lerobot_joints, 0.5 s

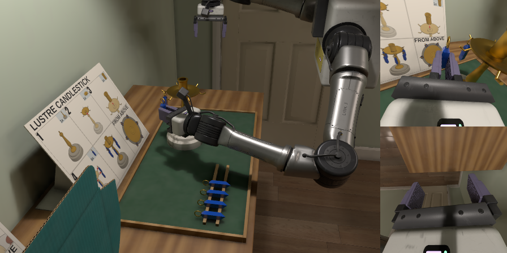R joints 100 17 -79 94 -80 101 -20, 494 -3 287, 2 3 -100, 99 15 3, 94. L joints 7 59 -5 103 -63 18 -55, 566 415 159, 87 -49 -1, -49 -87 0, 12. Torso joints 384. Base. Camera 286 1350 676, 18 -84 -50, -98 -20 -3
{"right_j1.pos": 100.2, "right_j2.pos": 16.9, "right_j3.pos": -79.4, "right_j4.pos": 94.0, "right_j5.pos": -80.1, "right_j6.pos": 100.5, "right_j7.pos": -19.7, "right_grip.pos": 100, "left_j1.pos": 7.3, "left_j2.pos": 59.1, "left_j3.pos": -5.2, "left_j4.pos": 103.4, "left_j5.pos": -62.7, "left_j6.pos": 18.3, "left_j7.pos": -55.3, "left_grip.pos": 13, "t1.pos": 384.1, "forward.pos": 0.0, "left.pos": 0.0, "turn_left.pos": 0.0}

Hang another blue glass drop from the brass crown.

{"right_j1.pos": 100.2, "right_j2.pos": 16.9, "right_j3.pos": -79.4, "right_j4.pos": 94.0, "right_j5.pos": -80.1, "right_j6.pos": 100.5, "right_j7.pos": -19.7, "right_grip.pos": 100, "left_j1.pos": 6.3, "left_j2.pos": 59.5, "left_j3.pos": -5.9, "left_j4.pos": 105.4, "left_j5.pos": -63.5, "left_j6.pos": 16.1, "left_j7.pos": -54.6, "left_grip.pos": 0, "t1.pos": 384.1, "forward.pos": -0.2, "left.pos": -0.1, "turn_left.pos": 0.0}
